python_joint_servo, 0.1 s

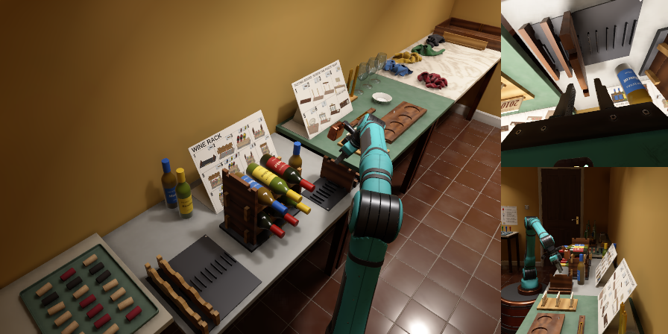R joints 57 16 86 23 68 -69, 564 -628 151, 41 4 -91, -9 100 1, 36. Base. Camera -64 462 1085, 57 -52 -64, -66 -75 1
arm.servo_j([0.997, 0.283, 1.503, 0.408, 1.183, -1.207])
arm.gripper.move(0.036)
base.move(0.000, 0.000, 0.000)

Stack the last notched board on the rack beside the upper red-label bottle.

arm.servo_j([1.002, 0.293, 1.498, 0.407, 1.176, -1.213])
